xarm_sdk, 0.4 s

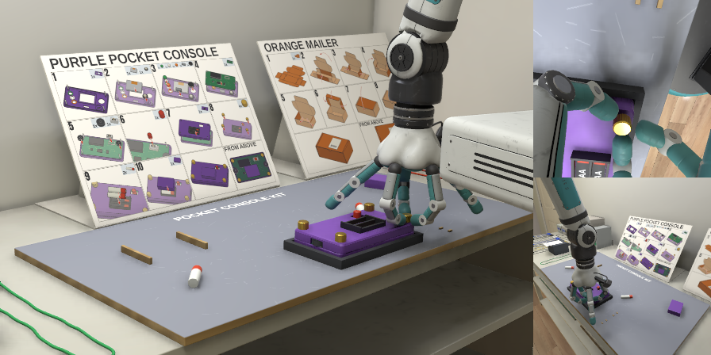R 372 96 45, 0 0 -100, -87 49 0, 23, tips 0 -19 133, 112 -36 129, 12 16 133, -12 16 132, -113 -36 129. Base. Camera -617 859 424, 86 -45 -25, -46 -89 2
arm.set_servo_cartesian([371.8, 95.6, 44.6, -179.9, 0.1, -119.4])
arm.set_gripper_position(126)
arm.move_thumb(0.0, -19.1, 132.8)
arm.move_index(112.3, -36.4, 129.1)
arm.move_middle(11.9, 16.1, 132.7)
arm.move_ring(-11.7, 16.3, 132.4)
arm.move_little(-112.9, -36.4, 129.1)
base.move(0.0, 0.0, 0.0)

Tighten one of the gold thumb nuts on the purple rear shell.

arm.set_servo_cartesian([371.8, 95.6, 44.7, -179.9, 0.1, -119.4])
arm.set_gripper_position(63)
arm.move_thumb(0.0, -12.2, 132.8)
arm.move_index(112.0, -36.7, 129.7)
arm.move_middle(8.1, 11.1, 132.8)
arm.move_ring(-7.9, 11.3, 132.5)
arm.move_little(-113.6, -37.0, 128.5)
base.move(0.2, -0.1, 0.0)
